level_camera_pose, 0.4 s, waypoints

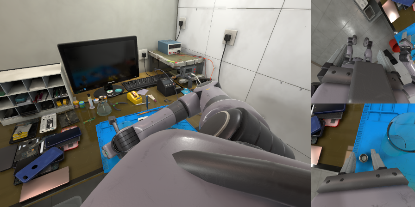R -181 490 405, -48 76 45, 70 2 71, 46. L -312 160 57, 0 100 0, 42 0 91, 94. Camera 1279, 0 55 84, 100 0 0
R455622351452576545570502571046 L422540264500600500542500591094

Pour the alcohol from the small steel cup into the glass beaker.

R455623351452576544570502572021
